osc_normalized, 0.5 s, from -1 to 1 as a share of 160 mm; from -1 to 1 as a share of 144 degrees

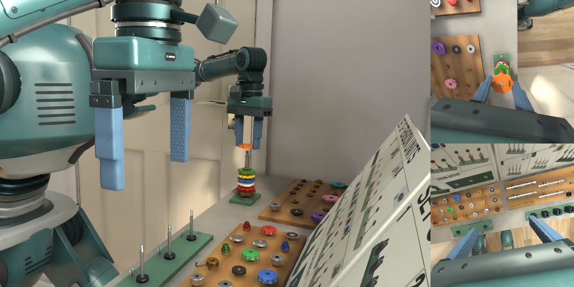R 379 -174 235, 0 0 -100, 0 -100 0, 110. L 292 394 153, -1 0 -100, -95 31 1, 44. Base. Camera 589 -485 326, -40 90 -19, 91 41 2

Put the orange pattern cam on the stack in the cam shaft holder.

[0.000, 0.000, 0.000, 0.000, 0.000, 0.000, -1.00, 0.000, -0.001, -0.021, 0.000, 0.000, 0.000, 0.45, 0.000, 0.000, 0.000]
